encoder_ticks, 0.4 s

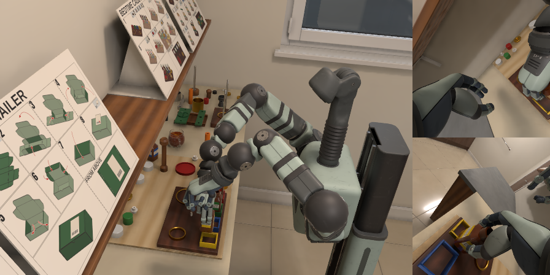R joints 130 1 69 90 26 -32 -64, 404 160 107, -1 -2 -100, 1 100 -2, 35, tips 13 13 104, 20 60 105, 5 60 105, -8 35 47. L joints 170 48 54 117 79 -22 -25, 419 265 230, -1 0 -100, -100 -9 1, 22, tips 13 -22 104, 20 -57 105, 5 -56 106, -9 -34 55. Torso joints 533. Base. Camera 320 1165 977, 9 -86 -51, -99 -14 6
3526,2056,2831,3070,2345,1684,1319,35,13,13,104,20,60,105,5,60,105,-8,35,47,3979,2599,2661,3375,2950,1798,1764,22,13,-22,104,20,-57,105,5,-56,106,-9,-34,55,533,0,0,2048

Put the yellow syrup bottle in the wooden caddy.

3525,2008,2844,3046,2343,1694,1343,20,15,35,100,19,50,103,5,49,101,-8,35,48,3979,2598,2661,3376,2950,1797,1765,22,13,-22,104,20,-57,105,5,-56,106,-9,-34,55,534,0,0,2048
